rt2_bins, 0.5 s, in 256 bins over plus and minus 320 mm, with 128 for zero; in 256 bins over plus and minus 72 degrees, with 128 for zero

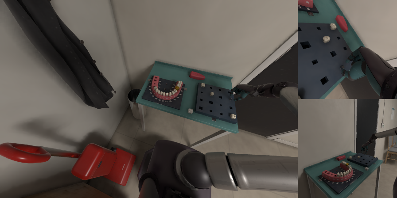R 572 -236 861, 0 1 -100, 86 51 0, 14, tips 15 26 125, 15 67 125, 7 43 74, -10 40 66, -21 39 59. Base. Camera 9 176 1417, 52 19 -83, 34 -94 0

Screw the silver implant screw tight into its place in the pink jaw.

0 128 128 125 128 128 128 219 128 128 128 128 128 128 128 128 128 128 128 128 128 128 128 128 128 128
